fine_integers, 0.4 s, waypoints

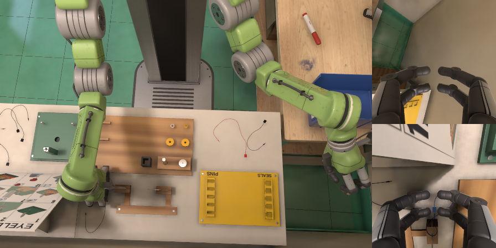R 554 -181 2, 0 -5 -100, -100 -1 0, 12, tips 18 -14 131, 18 14 131, -18 14 130, -18 -14 130. L 530 513 172, 56 39 -73, 71 23 66, 13, tips 18 14 131, 18 -14 131, -18 -14 131, -18 14 131. Base. Camera 595 89 976, -26 -1 -97, -3 100 0
55363,-18133,187,22068,-21881,484,1187,1842,-1407,13086,1842,1380,13058,-1842,1385,13039,-1842,-1405,13025,52959,51329,17216,15046,22458,9943,1264,1841,1431,13072,1842,-1432,13060,-1842,-1431,13055,-1842,1430,13054,0,0,0

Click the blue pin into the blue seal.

55358,-18976,-247,22068,-21888,470,1196,1842,-1409,13088,1842,1392,13051,-1842,1397,13032,-1842,-1417,13019,52960,51313,17224,15057,22466,9942,1260,1841,1369,13071,1842,-1357,13054,-1842,-1441,13049,-1842,1438,13047,12,0,-1
